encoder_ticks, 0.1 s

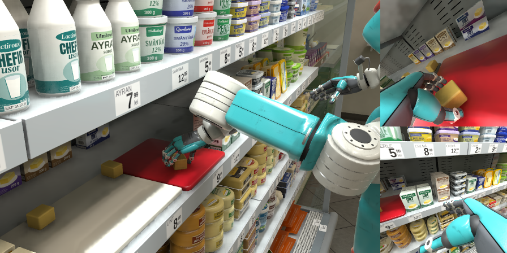R joints 63 46 -37 101 -100 61 -118, 407 -80 150, 0 82 -57, 100 0 -1, 63, tips 10 -8 81, 14 69 82, 3 70 83, -8 70 80, -19 69 68. L joints -66 139 44 90 59 -81 145, 423 290 29, 35 15 -92, -8 -98 -19, 45, tips 10 -3 82, 14 -58 83, 3 -58 83, -9 -58 80, -18 -59 72. Torso joints 590. Camera -401 533 421, 89 -30 -34, -32 -95 0
2760,2572,1622,3198,916,2739,703,63,10,-8,81,14,69,82,3,70,83,-8,70,80,-19,69,68,1301,3627,2548,3077,2716,1128,3699,45,10,-3,82,14,-58,83,3,-58,83,-9,-58,80,-18,-59,72,590

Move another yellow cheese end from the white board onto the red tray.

2760,2573,1622,3199,916,2739,703,63,10,-8,81,14,69,82,3,70,83,-8,70,80,-19,69,68,1334,3619,2553,3085,2732,1113,3671,45,10,-3,82,14,-59,83,3,-58,83,-9,-58,80,-18,-60,72,590
